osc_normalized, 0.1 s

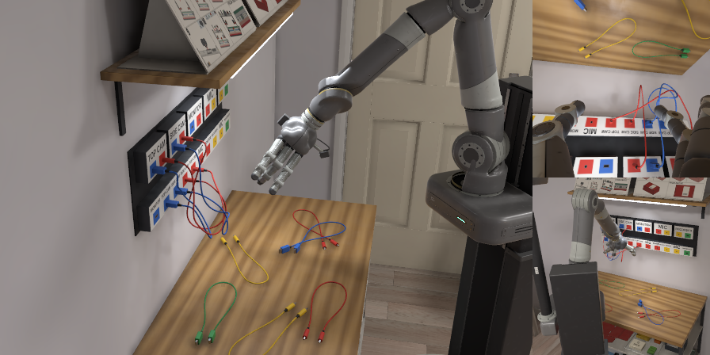R 564 -253 1129, 57 -28 -77, 47 88 3, 119, tips 0 -75 176, 30 125 157, 0 68 178, -30 125 157. Base. Camera 1164 1232 1852, -34 -84 -42, -93 37 1

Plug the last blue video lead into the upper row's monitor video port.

[-0.009, -0.030, -0.034, -0.021, -0.004, 0.006, -0.35, 0.000, 0.017, -0.001, 0.000, 0.000, 0.000, 0.000, -0.027, -0.001, 0.000, 0.000, 0.000, 0.000, 0.000, 0.000]
